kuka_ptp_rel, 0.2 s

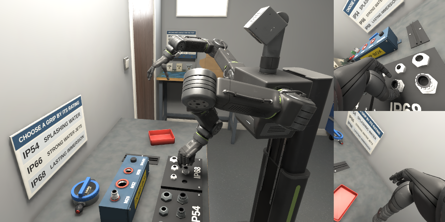R joints 4 109 14 120 95 -65 36, 447 -353 315, 0 0 -100, 100 0 0, 81, tips 13 -10 103, 18 89 104, 3 90 105, -11 90 102, -24 88 86. L joints 108 4 -132 133 53 -80 152, 360 36 41, 0 1 -100, -97 -26 0, 20, tips 13 -17 105, 13 -62 106, 5 -37 62, -8 -33 55, -18 -32 50. Torso joints 754. Base. Camera 522 782 590, -10 -92 -38, -99 10 1

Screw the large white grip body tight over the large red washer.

R: PTP_REL {A1 0.11, A2 -0.06, A3 -0.04, A4 0.05, A5 -0.02, A6 -0.07, A7 0.01}
L: PTP_REL {A1 -1.71, A2 -0.53, A3 -1.00, A4 -0.99, A5 -1.50, A6 -0.18, A7 0.61}
L: GRIP(19.3)
